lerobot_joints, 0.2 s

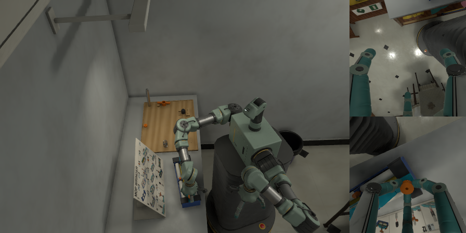R joints 100 -5 -107 84 -103 88 -142, 454 111 93, 0 1 -100, 93 36 0, 23, tips 0 -21 145, 17 9 144, -16 9 144. L joints 153 76 -109 130 -108 146 -89, 253 361 329, 0 0 -100, 0 -100 0, 142, tips 0 82 147, 71 -41 147, -71 -41 147. Torso joints 301. Base. Camera 718 919 1624, -18 -68 -71, -95 30 -6
{"right_j1.pos": 100.3, "right_j2.pos": -4.6, "right_j3.pos": -106.6, "right_j4.pos": 83.5, "right_j5.pos": -103.0, "right_j6.pos": 87.6, "right_j7.pos": -141.6, "right_grip.pos": 16, "right_thumb_x.pos": 0.0, "right_thumb_y.pos": -21.3, "right_thumb_z.pos": 145.4, "right_index_x.pos": 16.6, "right_index_y.pos": 8.9, "right_index_z.pos": 144.3, "right_middle_x.pos": -16.3, "right_middle_y.pos": 8.6, "right_middle_z.pos": 144.5, "left_j1.pos": 153.2, "left_j2.pos": 75.5, "left_j3.pos": -109.2, "left_j4.pos": 129.9, "left_j5.pos": -108.2, "left_j6.pos": 145.6, "left_j7.pos": -88.6, "left_grip.pos": 100, "left_thumb_x.pos": 0.0, "left_thumb_y.pos": 82.0, "left_thumb_z.pos": 146.6, "left_index_x.pos": 71.1, "left_index_y.pos": -41.0, "left_index_z.pos": 146.5, "left_middle_x.pos": -71.1, "left_middle_y.pos": -41.0, "left_middle_z.pos": 146.5, "t1.pos": 300.7, "forward.pos": 0.0, "left.pos": 0.0, "turn_left.pos": 0.0}

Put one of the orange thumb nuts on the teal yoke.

{"right_j1.pos": 99.8, "right_j2.pos": -4.7, "right_j3.pos": -106.8, "right_j4.pos": 83.2, "right_j5.pos": -103.3, "right_j6.pos": 87.4, "right_j7.pos": -139.6, "right_grip.pos": 6, "right_thumb_x.pos": 0.0, "right_thumb_y.pos": -11.1, "right_thumb_z.pos": 140.9, "right_index_x.pos": 7.6, "right_index_y.pos": 1.1, "right_index_z.pos": 139.2, "right_middle_x.pos": -7.2, "right_middle_y.pos": 0.8, "right_middle_z.pos": 139.4, "left_j1.pos": 153.2, "left_j2.pos": 75.5, "left_j3.pos": -109.2, "left_j4.pos": 129.9, "left_j5.pos": -108.2, "left_j6.pos": 145.6, "left_j7.pos": -88.6, "left_grip.pos": 100, "left_thumb_x.pos": 0.0, "left_thumb_y.pos": 82.0, "left_thumb_z.pos": 146.6, "left_index_x.pos": 71.1, "left_index_y.pos": -41.1, "left_index_z.pos": 146.5, "left_middle_x.pos": -71.1, "left_middle_y.pos": -41.0, "left_middle_z.pos": 146.5, "t1.pos": 300.7, "forward.pos": 0.1, "left.pos": 0.1, "turn_left.pos": 0.0}
